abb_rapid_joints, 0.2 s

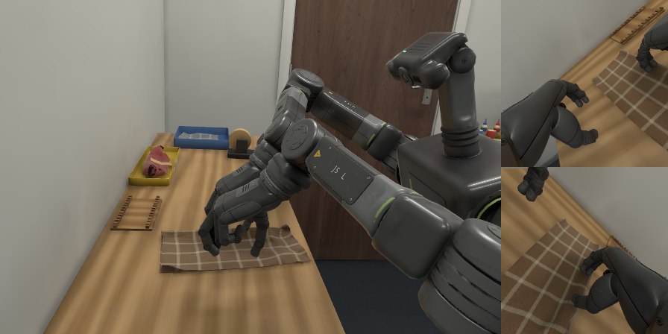R joints 138 32 -110 116 -107 66 -99, 543 -63 835, 2 2 -100, 99 15 2, 44, tips 15 18 125, 23 77 125, 6 76 125, -10 40 66, -21 39 60. L joints 127 44 -89 117 74 -78 70, 544 114 882, 1 -7 -100, -99 12 -2, 52, tips 15 -13 124, 24 -80 125, 6 -80 125, -10 -40 66, -21 -39 59. Torso joints 98. Base. Camera 578 722 1231, -8 -95 -32, -100 7 6
T_ROB_R: MoveAbsJ [137.7,32.4,-109.5,116.1,-107.2,65.8,-98.5], vmax, fine, tool0;
T_ROB_R: g_MoveTo 43.8;
T_ROB_R: Set_thumb [15.0,17.7,124.5];
T_ROB_R: Set_index [23.4,76.6,125.0];
T_ROB_R: Set_middle [6.4,76.3,125.4];
T_ROB_R: Set_ring [-9.9,40.2,66.3];
T_ROB_R: Set_little [-21.1,38.7,60.0];
T_ROB_L: MoveAbsJ [126.9,44.3,-88.8,116.6,74.4,-78.2,69.5], vmax, fine, tool0;
T_ROB_L: g_MoveTo 51.7;
T_ROB_L: Set_thumb [15.0,-13.5,124.4];
T_ROB_L: Set_index [23.6,-80.3,125.3];
T_ROB_L: Set_middle [6.4,-80.1,125.4];
T_ROB_L: Set_ring [-10.1,-40.2,65.8];
T_ROB_L: Set_little [-21.1,-39.2,59.4];
Set_torso [97.9];
Set_base [0.0,0.0,0.0];

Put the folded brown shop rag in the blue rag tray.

T_ROB_R: MoveAbsJ [138.4,32.0,-110.6,116.4,-107.4,65.0,-97.7], vmax, fine, tool0;
T_ROB_R: Set_thumb [15.1,17.9,124.5];
T_ROB_R: Set_index [23.4,76.7,125.0];
T_ROB_R: Set_middle [6.4,75.8,125.4];
T_ROB_R: Set_ring [-10.1,39.9,65.9];
T_ROB_R: Set_little [-20.8,38.6,60.0];
T_ROB_L: MoveAbsJ [127.1,44.3,-88.7,116.7,74.6,-78.3,69.5], vmax, fine, tool0;
T_ROB_L: g_MoveTo 51.9;
T_ROB_L: Set_thumb [15.0,-13.4,124.4];
T_ROB_L: Set_index [23.6,-80.5,125.2];
T_ROB_L: Set_middle [6.3,-80.2,125.4];
T_ROB_L: Set_ring [-10.2,-40.1,65.9];
T_ROB_L: Set_little [-20.7,-39.2,59.4];
Set_torso [97.0];
Set_base [-0.1,-0.1,0.0];
